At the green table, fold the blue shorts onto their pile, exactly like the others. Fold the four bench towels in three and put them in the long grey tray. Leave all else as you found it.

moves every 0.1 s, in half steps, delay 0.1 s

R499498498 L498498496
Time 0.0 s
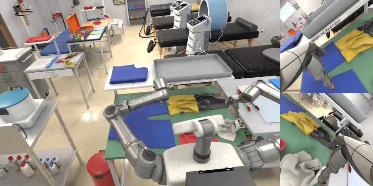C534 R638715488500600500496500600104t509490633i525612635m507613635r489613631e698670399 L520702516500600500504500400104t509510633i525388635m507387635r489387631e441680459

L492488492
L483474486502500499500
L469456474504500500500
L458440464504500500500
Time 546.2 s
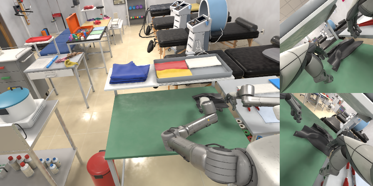C534 R650733520500600500485500599069t512508634i525594635m506594635r489594631e720673435 L602732518506593537486537408069t512491634i525406635m507407636r488406632e525701421

R509524529496502500500 L502524525e521500508
R505520526496502500500 L503522523
R504518524497502497500 L501520522
R502516523497500499500 L500520520
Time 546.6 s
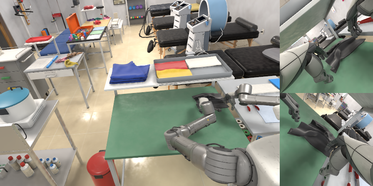C534 R651738526501600496486504599069t512508634i525594635m506594635r489594631e715674437 L602737524506593537486537408069t512491634i525406635m507407636r489406632e529702422

R503516523 L500518520
R503516521497502499500e470502511 L500518520
R502514519e469500514 L501516517
R501512517 L501514517
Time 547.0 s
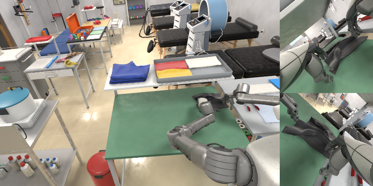C534 R652742531501600493487507599069t512508634i525594635m506594635r489594631e710674439 L603741529506593537486537408069t512491634i525406635m507407636r489406632e533702423

R501512517500500500500 L501514517
R500510515497500499500 L500512515
R499510513497502499500 L501510513
R500506509 L500506511
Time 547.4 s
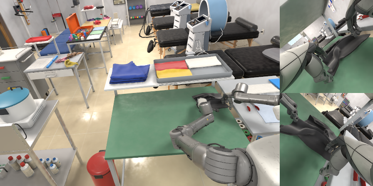C534 R652744535502600492487509599069t512508634i525594635m506594635r489594631e705675441 L603745532506593537486537408069t512491634i525406635m507407636r489406632e537703424

R500504504 L499504507
R500500500500500500500
hold
hold
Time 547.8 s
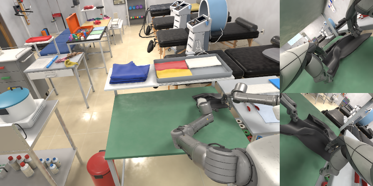C534 R652745536501600491488509599069t512508634i525594635m506594635r489594631e704675441 L603745534506593537486537408069t512491634i525406635m507407636r489406632e538703424

R499498498
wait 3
L501498497
hold
hold
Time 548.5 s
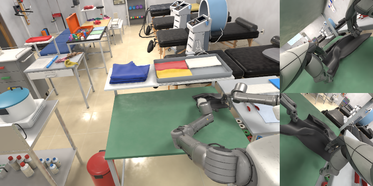C534 R652745536501600491488509599069t512508634i525594635m506594635r489594631e704675441 L603746534506593537486537408069t512491634i525406635m507407636r489406632e538703424

L499498498
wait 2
L500498500
R499500498 L500500504
R500502500497500499500 L501500506
R500502500 L500502509
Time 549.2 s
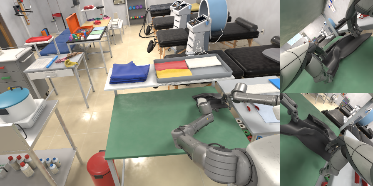C534 R652746536502600491488510599069t512508634i525594635m506594635r489594631e703676441 L604746535506593537486537408069t512491634i525406635m507407636r489406632e540703425

R497502499 L500502509
R497504499 L500500511
R499504498 L500500511
R499506498 L500500511
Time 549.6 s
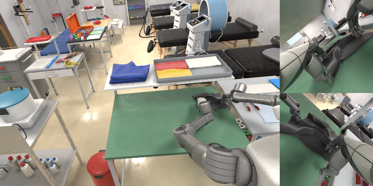C534 R652747536502599490488510599069t512508634i525594635m506594635r489594631e702676442 L604747538506593537486537408069t512491634i525406635m507407636r489406632e542702426

R499506498 L500498511
R499508498 L500498511
R499508498 L501502506
R501510497 L501504502
